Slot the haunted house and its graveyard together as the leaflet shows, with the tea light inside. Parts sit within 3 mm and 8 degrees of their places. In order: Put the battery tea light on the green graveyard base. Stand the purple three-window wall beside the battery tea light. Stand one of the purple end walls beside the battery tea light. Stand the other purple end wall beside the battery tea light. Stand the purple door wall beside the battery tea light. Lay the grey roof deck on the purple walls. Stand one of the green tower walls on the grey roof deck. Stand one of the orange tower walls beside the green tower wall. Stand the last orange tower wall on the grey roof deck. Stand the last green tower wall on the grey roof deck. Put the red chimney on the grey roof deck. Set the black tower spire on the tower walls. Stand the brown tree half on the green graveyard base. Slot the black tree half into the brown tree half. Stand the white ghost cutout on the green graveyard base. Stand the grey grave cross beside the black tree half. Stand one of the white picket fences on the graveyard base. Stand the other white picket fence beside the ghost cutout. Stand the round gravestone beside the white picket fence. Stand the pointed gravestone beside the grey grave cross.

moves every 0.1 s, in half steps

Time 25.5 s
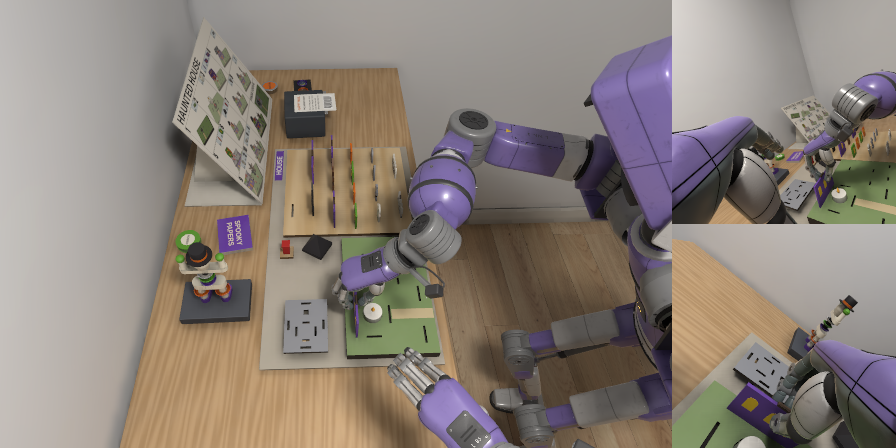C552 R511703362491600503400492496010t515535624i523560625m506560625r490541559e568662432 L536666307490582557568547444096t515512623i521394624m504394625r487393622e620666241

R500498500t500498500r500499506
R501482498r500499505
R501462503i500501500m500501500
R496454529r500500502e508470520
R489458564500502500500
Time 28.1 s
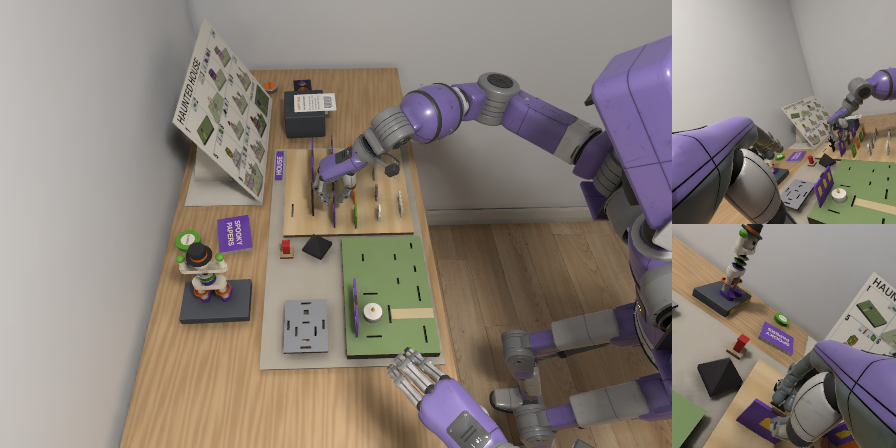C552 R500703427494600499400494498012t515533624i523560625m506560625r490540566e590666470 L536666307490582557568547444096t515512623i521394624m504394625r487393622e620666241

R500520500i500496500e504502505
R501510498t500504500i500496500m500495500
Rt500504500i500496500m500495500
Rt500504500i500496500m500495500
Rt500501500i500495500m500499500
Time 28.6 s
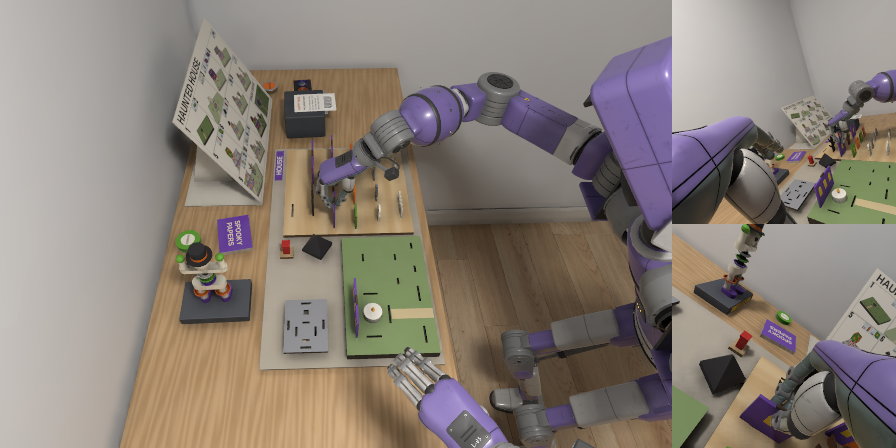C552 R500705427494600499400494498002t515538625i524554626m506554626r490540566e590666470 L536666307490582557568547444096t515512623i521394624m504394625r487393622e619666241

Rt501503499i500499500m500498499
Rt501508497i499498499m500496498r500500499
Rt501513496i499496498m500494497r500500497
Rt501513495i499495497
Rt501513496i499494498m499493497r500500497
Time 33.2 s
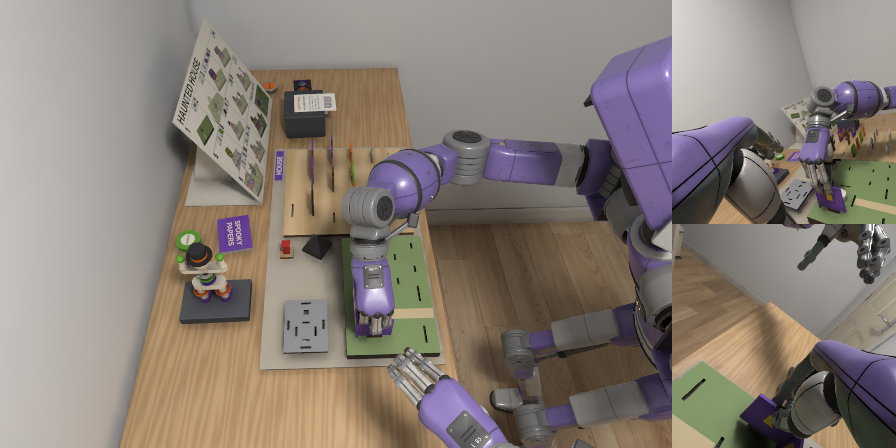C552 R520700350500600493507493400000t515539624i523554625m506553626r489543556e567670427 L536666307490582557568547444096t515512623i521394624m504394625r487393622e619666241

R500506500
R500510500
R500510500
hold
R500502500t500512496
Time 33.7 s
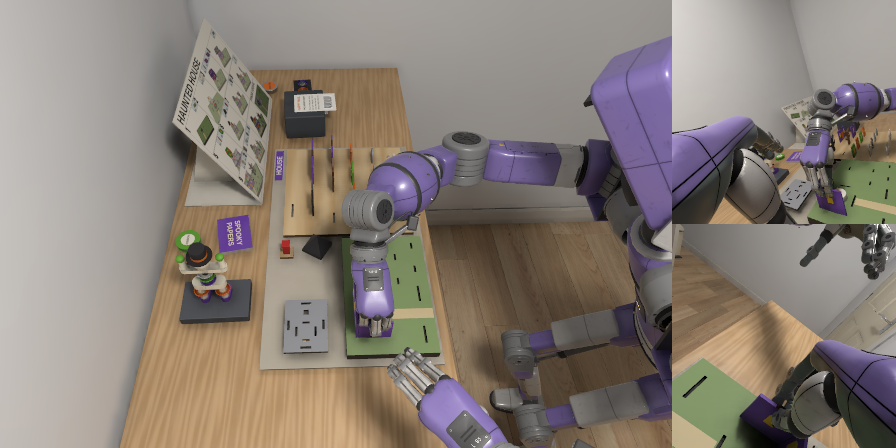C552 R520702350500600493507493400000t515539624i523554625m506553626r489543556e567671427 L536666307490582557568547444096t515512623i521394624m504394625r487393622e619666241

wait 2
Rt500506498i500497499m500496498
Rt501500500i500501500m500499500
Rt500499500m500501500
Rt500499500i500502500m500502500
Rt500498500i500502500m500503500
Rt500498500i500503500m500503500
Rt500496500i500505500m500506500r500499504
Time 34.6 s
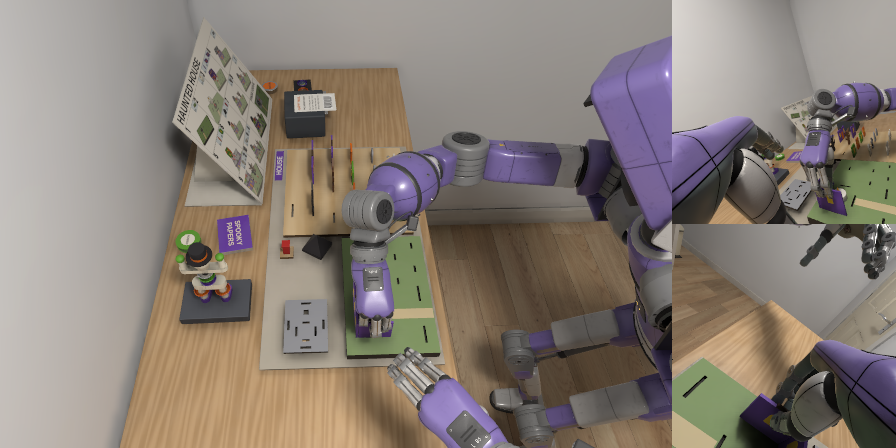C552 R520702350500600493507493400006t515536625i523557625m506557626r489543556e567671427 L536666307490582557568547444096t515512623i521394624m504394625r487393622e619666241

Ri500504500r501498506
Rr501497507
Rr500499505
R500488500r500500504
R500468500m500500499e497474496
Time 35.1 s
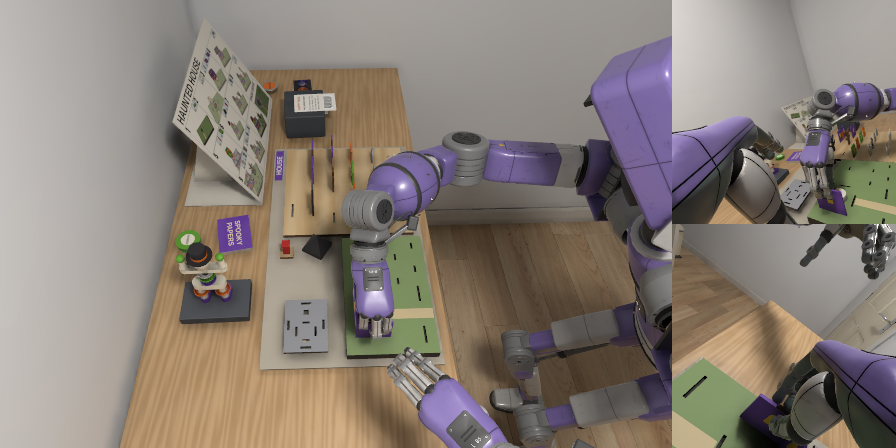C552 R520701350500600493507493400013t515533625i523561625m506561626r490540564e567670427 L536666307490582557568547444096t515512623i521394624m504394625r487393622e619666241

R496456521500508500500
R490460558500518500500t500499500r500500501
R485474591500528500500
R482482605500534500500
R484490606501534498500e530494581
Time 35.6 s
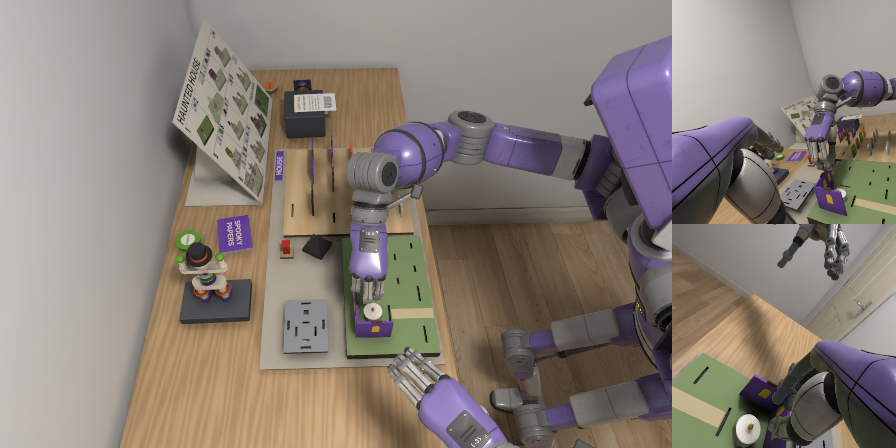C552 R518693366499600494489493401014t515532625i523561625m506561625r490540566e570666440 L536666307490582557568547444096t515512623i521394624m504394625r487393622e620666241

R484494606501536498500e536494579
R485496600500536500500e536496570
R483498599500538500500e541496568
R485498596500538500500
R486498594500538500500
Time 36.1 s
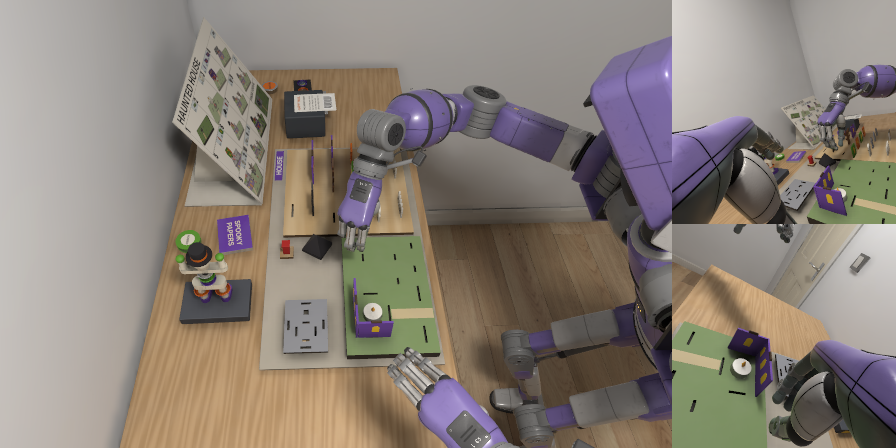C552 R513692393497600494457494410014t515532625i523561625m506561625r490540566e580665459 L536666307490582557568547444096t515512623i521394624m504394625r487393622e619666241

R484500593500538500500
R486502589500538500500
R485502591501538498500
R486502589501536498500
R486504589500536500500e534492531
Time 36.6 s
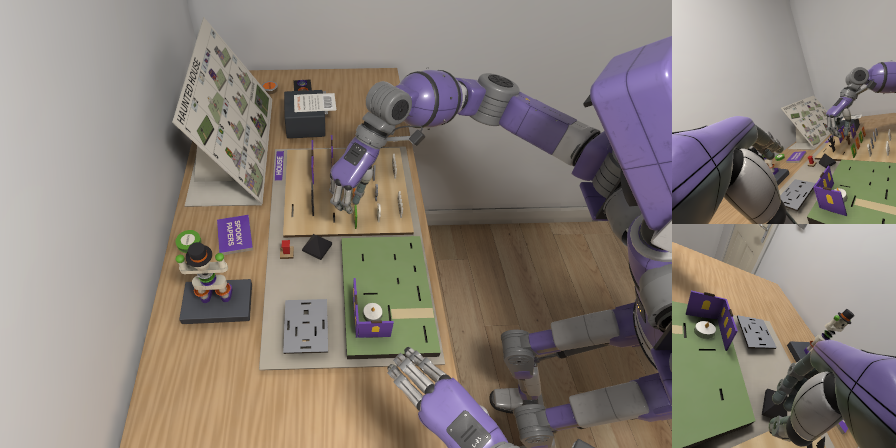C552 R509692417496600496428494430014t515532625i523561625m506561625r490540566e590666470 L536666307490582557568547444096t515512623i521394624m504394625r487393622e619666241

R485504591502538501500
R484502593502538501500
R485504591500538500500
R484506597500538500500
R484506597502538501500
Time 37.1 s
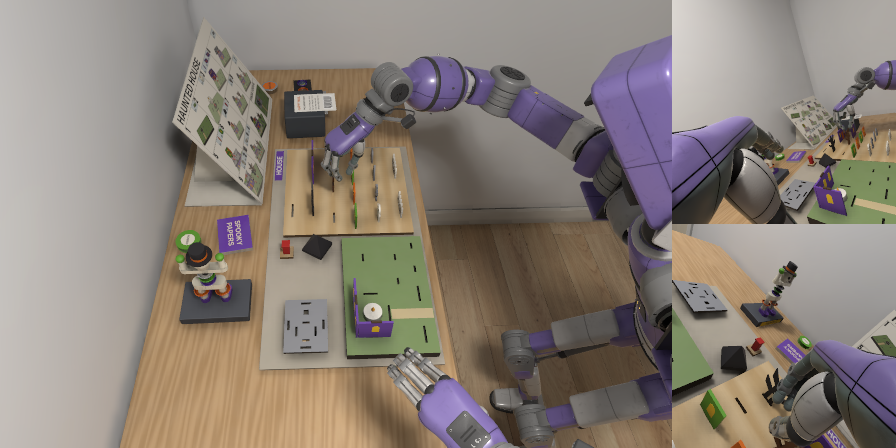C552 R505693441495600497409494459014t515532625i523561625m506561625r490540566e597665476 L536666307490582557568547444096t515512623i521394624m504394625r487393622e620666241

R484508602502538501500
R483510604500536500500e512494508
R483512604500534500500
R485514596502532501500
R488516577502524501500
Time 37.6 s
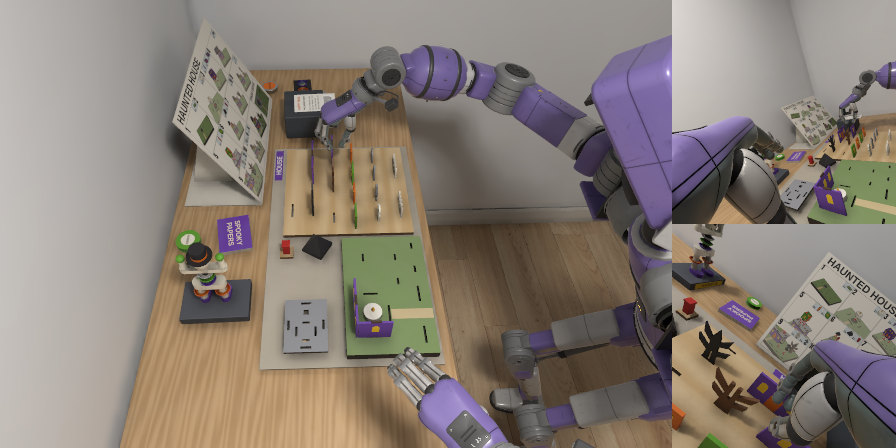C552 R501696468494600499401494490014t515532625i523561625m506561625r490540566e600665478 L536666307490582557568547444096t515512623i521394624m504394625r487393622e620666241

R491518556502518501500
R494516533500510500500
hold
hold
hold
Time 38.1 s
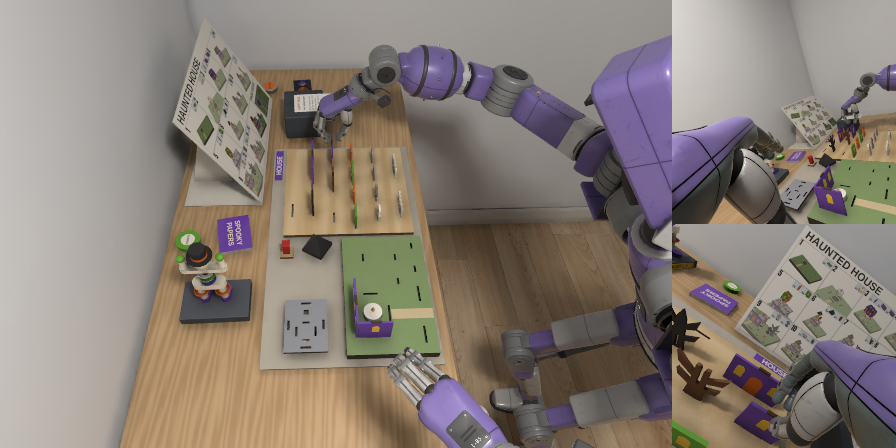C552 R499699476494600499400494498014t515532625i523561625m506561625r490540566e599666477 L536666307490582557568547444096t515512623i521394624m504394625r487393622e620666241

hold
R497516501502502501500
R495530502t500504500i500497500m500498500
R497530501502500501500t500506500i500495500m500496500
R500520500t500506500i500495500m500496500
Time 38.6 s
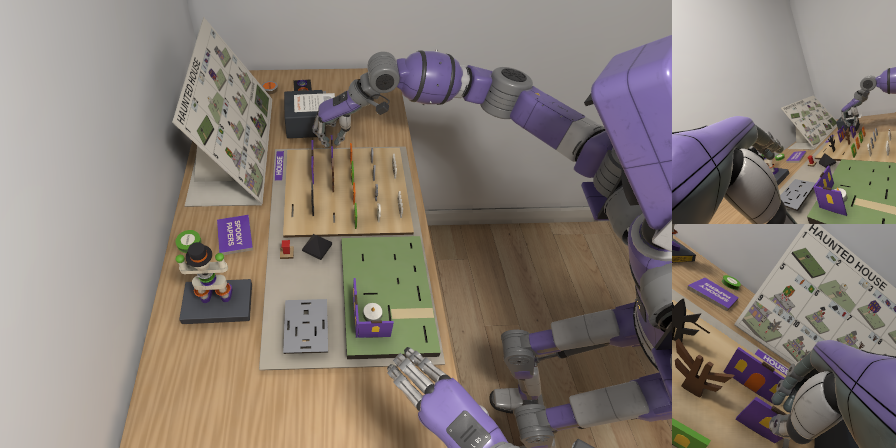C552 R499703476494600501400494498009t515535625i523558626m506559625r490540566e599667477 L536666307490582557568547444096t515512623i521394624m504394625r487393622e620666241

R500510500t500506500i500494500m500496500
R500504500t500506500i500494500m500496500
Rt500502499i500497499m500496500
Rt501503499i500498499m500499500
Rt501509497i499496498m500499499r500500499
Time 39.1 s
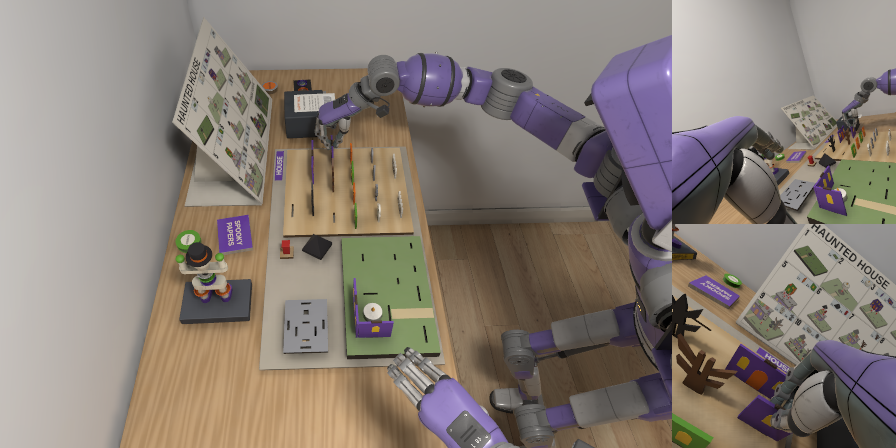C552 R499704476493600501400493498002t515538625i524554626m506555626r490540566e600668478 L536666307490582557568547444096t515512623i521394624m504394625r487393622e620666241

Rt502514496i499494498m500497498r500500497
Rt502516494i498492497m499494497
Rt502515495i498491497r500500497
Rt501514495r500500497
hold
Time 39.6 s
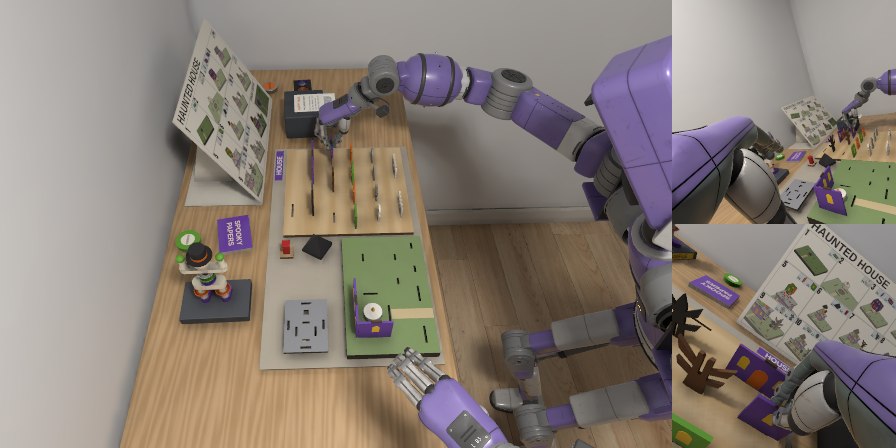C552 R499705476493600501400493498000t515540625i524554626m506555625r490540561e600668478 L536666307490582557568547444096t515512623i521394624m504394625r487393622e620666241

Rt502514495m500494497r500500497
R500496500
R501478498500498500500r500501497
R501454494500492500500
R508434475500482500500
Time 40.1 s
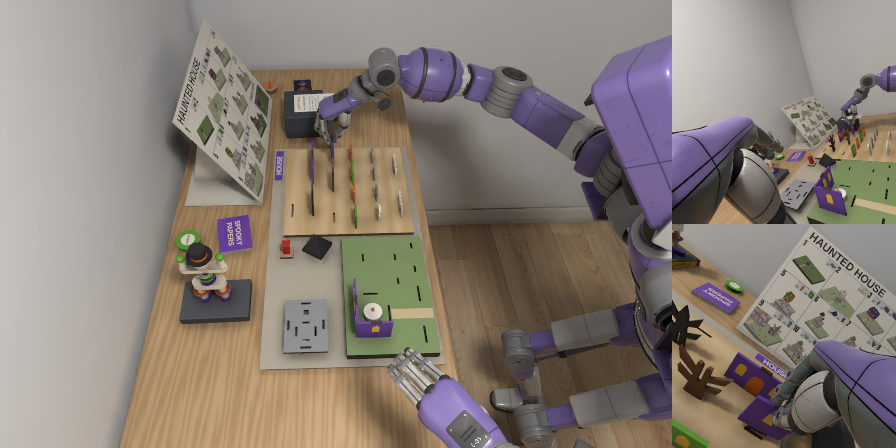C552 R499698475493600500400493495000t515540625i524554626m506555625r490541558e599666477 L536666307490582557568547444096t515512623i521394624m504394625r487393622e620666241

R517428450500472500500r500501498e500472500
R524438427500466500500e505476503
R529456414499462497500e502482501
R529472409499462497500
R529484409498462499500
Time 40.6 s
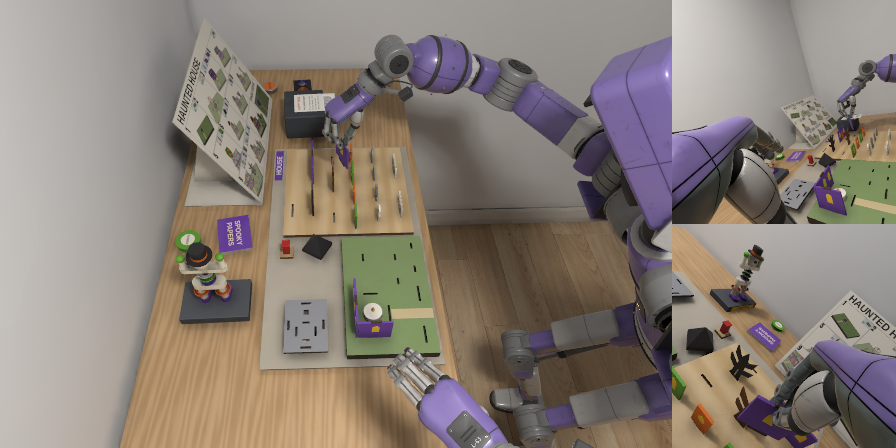C552 R505686457494600499406494467000t515540625i524554626m506555625r490542556e600662477 L536666307490582557568547444096t515512623i521394624m504394625r487393622e619666241

R527492413498462499500
R527498413500460500500
R525500416500460500500
R526502414499460497500
R525504416499462497500
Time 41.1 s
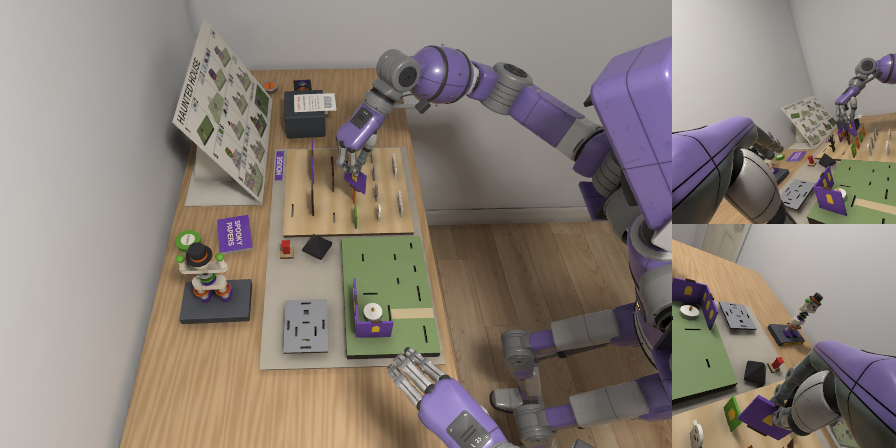C552 R513685432495600497426494433000t515540625i524554626m506555625r490542556e597663476 L536666307490582557568547444096t515512623i521394624m504394625r487393622e619666241

R522508417498462499500e477498484
R522510417498460499500 Le504496497
R522510417500462500500
R522512413500462500500
R520516413501462498500
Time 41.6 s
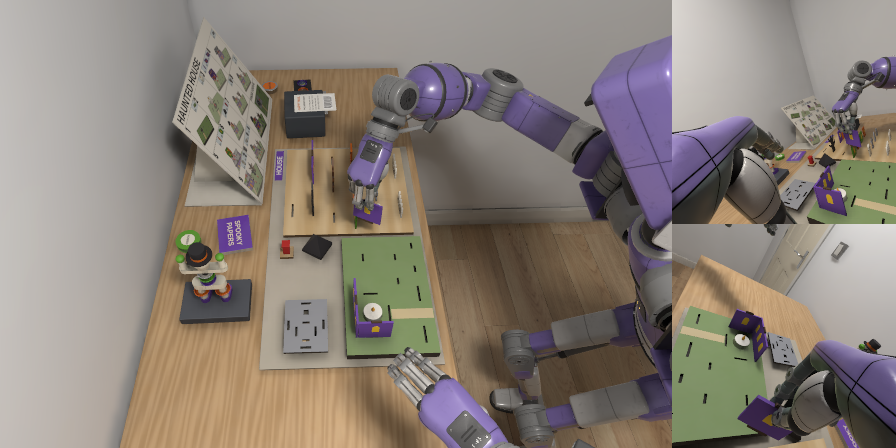C552 R519688410497600496453495412000t515540625i524554626m506555625r490542556e591663470 L536666307490582557568547444096t515512623i521394624m504394625r487393622e620666241

R518516413499462497500
R518518408498460499500
R516520407498462499500
R514524404500462500500
R506526409500466500500
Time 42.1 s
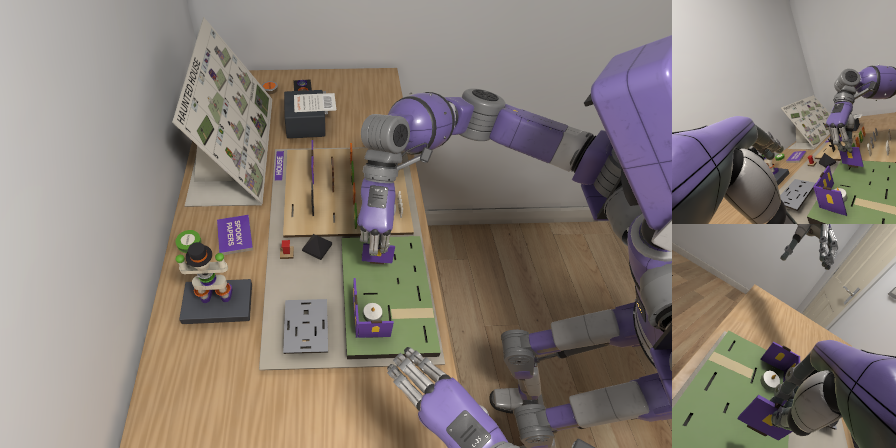C552 R523693385499600495486495401000t515540625i524554626m506555625r490542556e580667458 L536666307490582557568547444096t515512623i521394624m504394625r487393622e620666241

R498528416500470500500e460508434
R487526437500478500500e466504440
R479520462500486500500e475504451
R483514485498492499500e489504474
Re498498495
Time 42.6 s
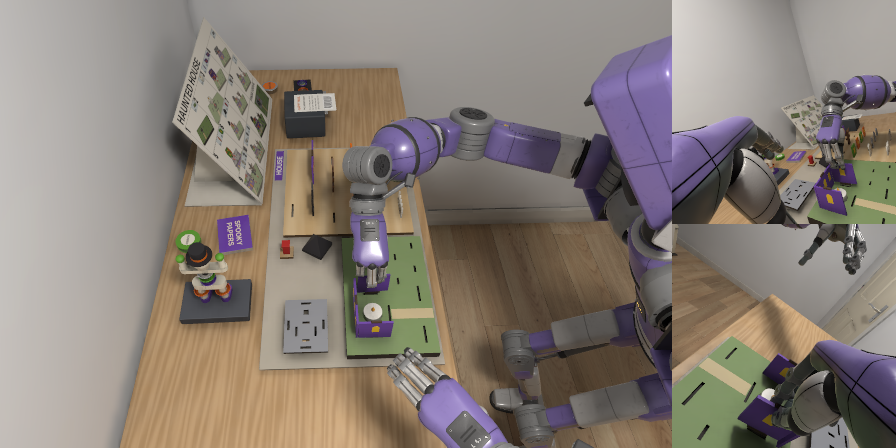C552 R520699374501600494502494400000t515540625i524554626m506555625r490542556e572669444 L536666307490582557568547444096t515512623i521394624m504394625r487393622e620665241

R500500500499500502500
R502498501
hold
R499500502500502500500
R496500503498508499500
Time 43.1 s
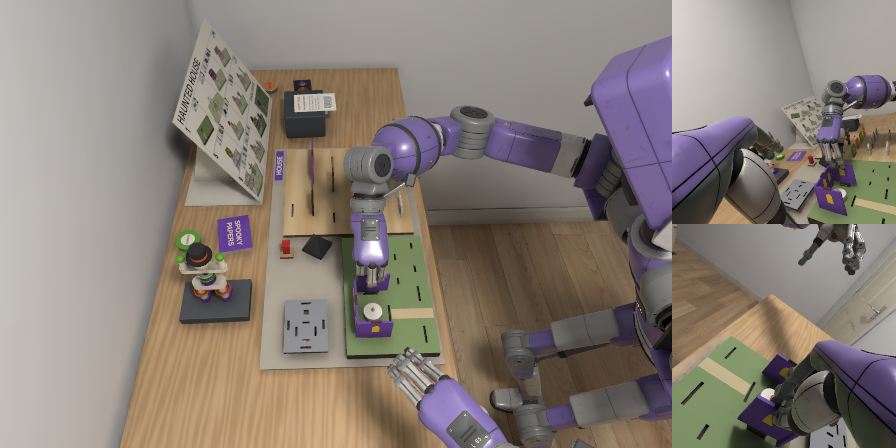C552 R520699374500600494501494400000t515540625i524554626m506555625r490542556e572668445 L536666307490582557568547444096t515512623i521394624m504394625r487393622e620666241

R495502502498512499500
R495504502498510499500
R497506501
R500506500
R500506500
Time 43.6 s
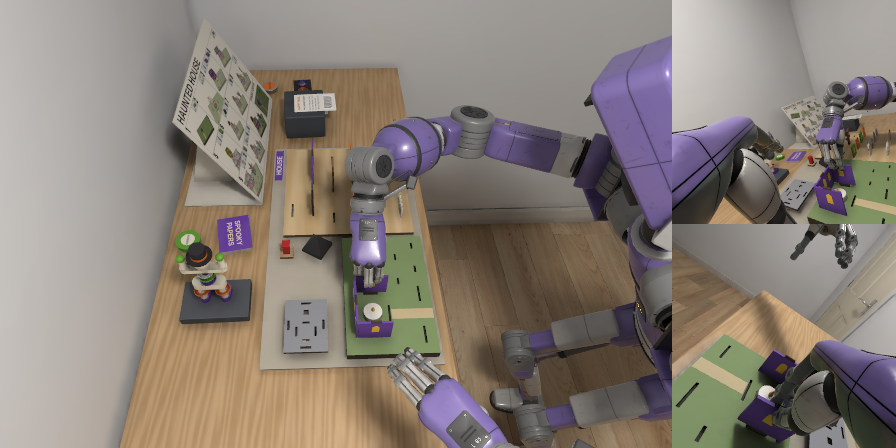C552 R519700374500600493495493400000t515540625i524554626m506555625r490542556e573669446 L536666307490582557568547444096t515512623i521394624m504394625r487393622e620666241

R500506500
R500506500
R500508500
R500510500
hold
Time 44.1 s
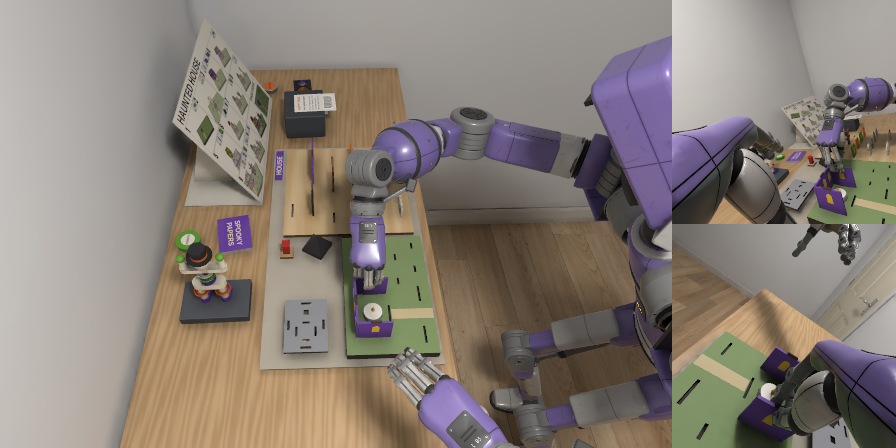C552 R519702374500600493495493400000t515540625i524554626m506555625r490542556e573670446 L536666307490582557568547444096t515512623i521394624m504394625r487393622e620666241

hold
hold
Rt501507498i499495498m500497498
Rt500501500i500499500m500499500
Rt500499500i500501500m500501500
Rt500499500i500502500m500502500
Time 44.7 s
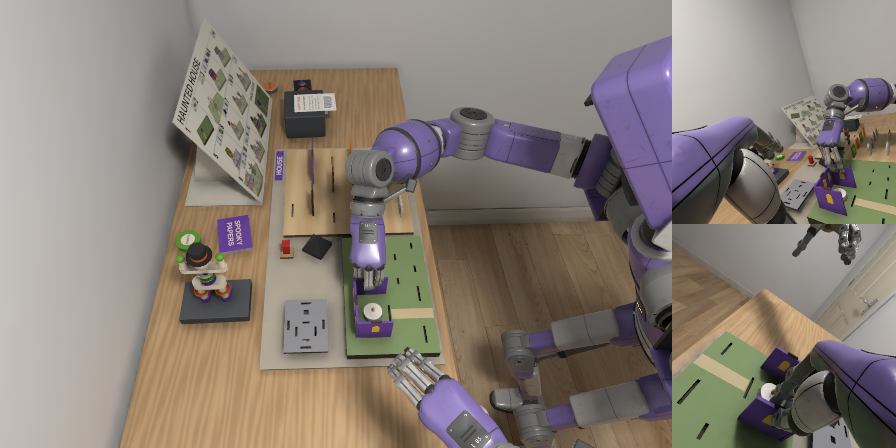C552 R519702374500600493495493400002t514538625i524555626m506557625r490542556e573670446 L536666307490582557568547444096t515512623i521394624m504394625r487393622e620666241

Rt500498500i500503500m500502500
Rt500498500i500503500m500503500
Rt500494500i499506500m500505500r500499504
Rt501495499i499504499m500503500r500498506
Rm500501500r500498507
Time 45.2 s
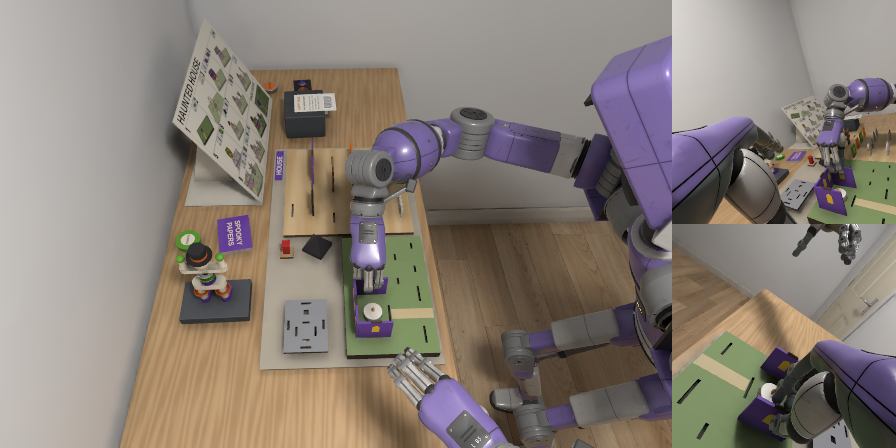C552 R519702374500600493495493400013t515533625i524560625m506561625r490541561e573671446 L536666307490582557568547444096t515512623i521394624m504394625r487393622e620666241

Rr500499506
R500490500
R500470500
R494456520500508500500r500500501
R482458552500520500500
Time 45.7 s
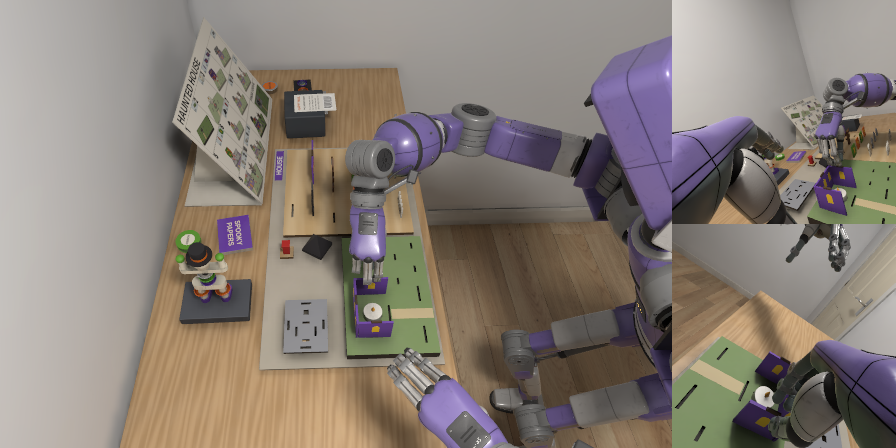C552 R518695377500600493491493401014t515532624i524561625m506561625r490540566e573668447 L536666307490582557568547444096t515512623i521394624m504394625r487393622e620666241

R473468578500530500500
R471484586501536498500
R471490586500538500500
R472494580502536501500e526490541
R474496577502536501500e527488539
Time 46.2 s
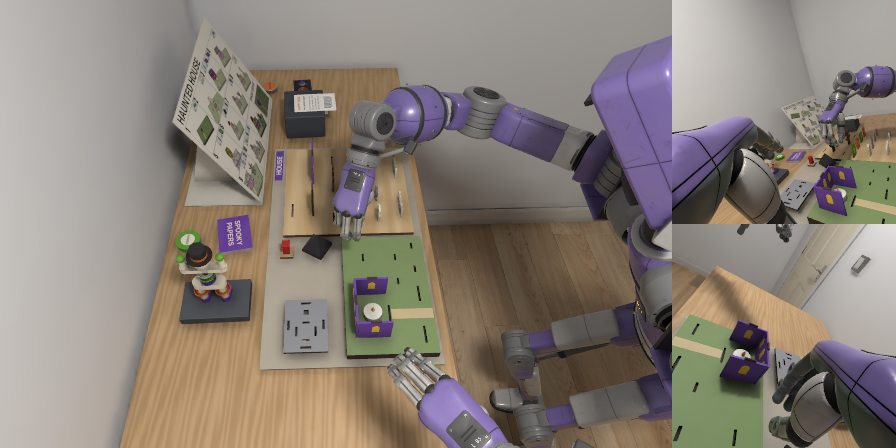C552 R510692399498600494460494409014t515532624i524561625m506561625r490540566e580666458 L536666307490582557568547444096t515512623i521394624m504394625r487393622e620666241

R472498576500538500500
R474500572500536500500
R476500573502536501500
R477502571502536501500
R475502570500538500500
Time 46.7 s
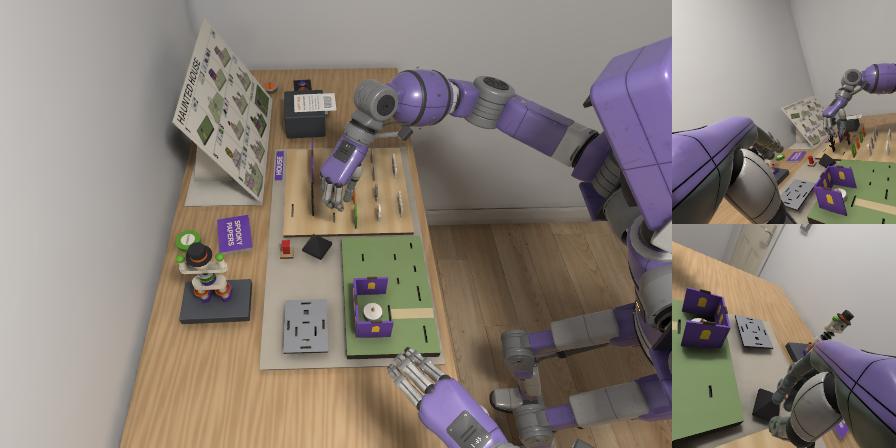C552 R504692418496600495432494427014t515532624i524561625m506561625r490540566e586665466 L536666307490582557568547444096t515512623i521394624m504394625r487393622e620666241

R475502570500538500500
R475502570500536500500e519492516
R477504571502536501500e513490514
R475504570502536501500e511492510
R475508575500538500500
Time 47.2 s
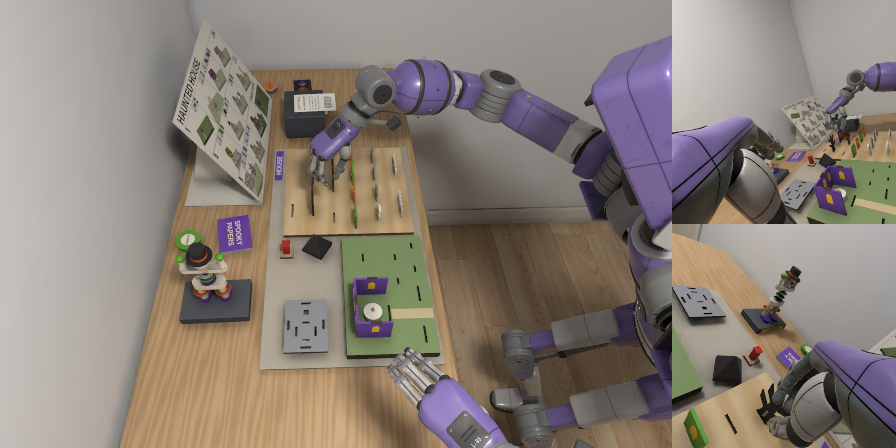C552 R497693437495600497412494454014t515532624i524561625m506561625r490540566e589663469 L536666307490582557568547444096t515512623i521394624m504394625r487393622e620666241

R473506574500538500500
R474508577502536501500
R472508580502536501500
R470512584502536501500
R472516580502534501500
